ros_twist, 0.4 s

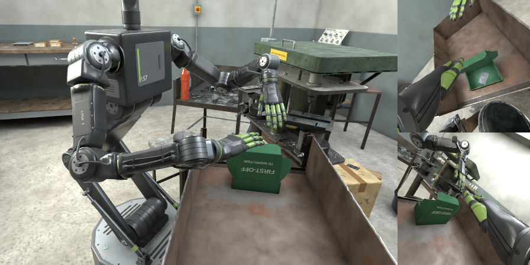R 487 -96 838, 18 50 -85, 29 80 53, 28, tips 56 104 74, 26 140 101, 4 153 102, -18 144 98, -40 123 85. L 481 239 872, -9 16 -98, -51 84 18, 30, tips 55 -104 75, 26 -143 97, 5 -153 102, -17 -145 98, -40 -123 85. Base. Camera 705 -776 1253, -42 81 -41, 88 47 2

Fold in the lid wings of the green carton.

right_twist: {linear: {x: 0.001, y: 0.001, z: 0.000}, angular: {x: 0.00, y: 0.00, z: 0.00}}
right_gripper: {position: 0.028}
right_thumb: {thumb_x: 0.000, thumb_y: 0.000, thumb_z: 0.000}
right_index: {index_x: 0.002, index_y: 0.006, index_z: -0.006}
right_middle: {middle_x: 0.000, middle_y: 0.000, middle_z: 0.000}
right_ring: {ring_x: 0.000, ring_y: 0.000, ring_z: 0.000}
right_little: {little_x: 0.000, little_y: 0.000, little_z: 0.000}
left_twist: {linear: {x: 0.001, y: 0.001, z: -0.001}, angular: {x: 0.00, y: 0.00, z: 0.00}}
left_gripper: {position: 0.030}
left_thumb: {thumb_x: 0.000, thumb_y: 0.000, thumb_z: 0.000}
left_index: {index_x: 0.000, index_y: 0.000, index_z: 0.000}
left_middle: {middle_x: 0.000, middle_y: 0.000, middle_z: 0.000}
left_ring: {ring_x: 0.000, ring_y: 0.000, ring_z: 0.000}
left_little: {little_x: 0.000, little_y: 0.000, little_z: 0.000}
cmd_vel: {linear: {x: 0.005, y: 0.008}, angular: {z: -0.125}}
